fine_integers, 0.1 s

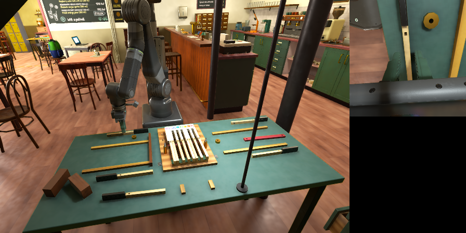R 261 -226 789, 0 0 -100, 100 0 0, 24. Base. Camera 1131 -67 1323, -86 13 -49, 16 99 -3
26058,-22583,78865,-22151,-22211,-32,2424,0,0,0

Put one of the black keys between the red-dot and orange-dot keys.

26026,-22955,77624,-22171,-22229,-7,2424,-1,5,0
